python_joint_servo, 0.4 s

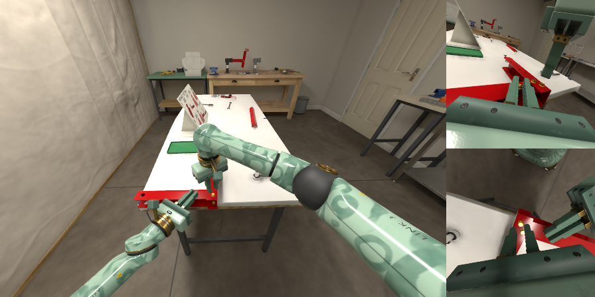R joints 86 -4 -75 61 113 -122 70, 539 39 105, -2 -4 -100, -56 83 -2, 17. L joints 13 31 -34 112 -23 -13 -121, 532 112 78, 86 -51 -3, -50 -86 5, 10. Torso joints 280. Base. Head 0 35. Camera 178 0 532, 82 0 -57, 0 -100 0
right.servo_j([1.498, -0.064, -1.315, 1.067, 1.966, -2.138, 1.227])
right.gripper.move(0.017)
left.servo_j([0.221, 0.544, -0.585, 1.947, -0.400, -0.223, -2.106])
left.gripper.move(0.010)
torso.move(0.280)
base.move(0.000, 0.000, 0.000)
head.move(0.001, 0.612)

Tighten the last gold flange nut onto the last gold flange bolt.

right.servo_j([1.483, -0.064, -1.317, 1.064, 1.943, -2.121, 1.214])
left.servo_j([0.052, 0.546, -0.473, 2.041, -0.268, -0.153, -1.918])
left.gripper.move(0.000)
